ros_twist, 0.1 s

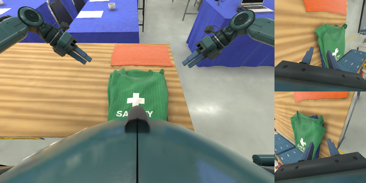R 505 -235 966, -1 58 -82, 34 -77 -55, 44. L 520 238 975, 0 -60 -80, -35 -75 56, 44. Base. Head 0 54. Camera 103 0 1303, 59 0 -81, 0 -100 0

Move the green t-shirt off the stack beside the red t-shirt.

right_twist: {linear: {x: 0.021, y: 0.029, z: -0.063}, angular: {x: 0.48, y: 0.36, z: -0.23}}
right_gripper: {position: 0.044}
left_twist: {linear: {x: 0.037, y: -0.028, z: -0.071}, angular: {x: -0.47, y: 0.26, z: 0.25}}
left_gripper: {position: 0.044}
cmd_vel: {linear: {x: 0.000, y: 0.000}, angular: {z: 0.00}}
head: {pan: 0.00, tilt: 0.00}
